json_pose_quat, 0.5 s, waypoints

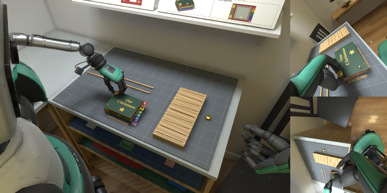R 500 -152 237, 18 97 -13, 1 -13 -99, 6, tips 15 32 124, 15 63 126, 7 44 74, -10 40 66, -21 39 60. L 378 364 71, 0 0 -100, -58 81 0, 16, tips 15 -32 124, 23 -64 125, 6 -62 124, -10 -40 63, -21 -39 57. Base. Camera 142 -237 667, 38 59 -71, 81 -59 -6
{"right": {"position": [0.500, -0.152, 0.237], "rotation": [0.656, -0.749, 0.057, -0.073], "gripper": 0.006, "thumb": [0.015, 0.032, 0.124], "index": [0.015, 0.063, 0.126], "middle": [0.007, 0.044, 0.074], "ring": [-0.010, 0.040, 0.066], "little": [-0.021, 0.039, 0.060]}, "left": {"position": [0.378, 0.364, 0.071], "rotation": [0.001, -0.307, 0.952, 0.002], "gripper": 0.016, "thumb": [0.015, -0.032, 0.124], "index": [0.023, -0.064, 0.125], "middle": [0.006, -0.062, 0.124], "ring": [-0.010, -0.040, 0.063], "little": [-0.021, -0.039, 0.057]}, "base": [0.000, 0.000, 0.000]}

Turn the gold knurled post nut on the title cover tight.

{"right": {"rotation": [0.656, -0.749, 0.059, -0.070], "index": [0.015, 0.062, 0.125], "ring": [-0.010, 0.040, 0.065]}, "left": {"position": [0.379, 0.363, 0.072], "rotation": [-0.002, 0.226, 0.974, -0.002], "gripper": 0.001, "thumb": [0.016, -0.039, 0.121], "index": [0.023, -0.058, 0.123], "middle": [0.006, -0.060, 0.123], "ring": [-0.010, -0.040, 0.058], "little": [-0.021, -0.040, 0.053]}}
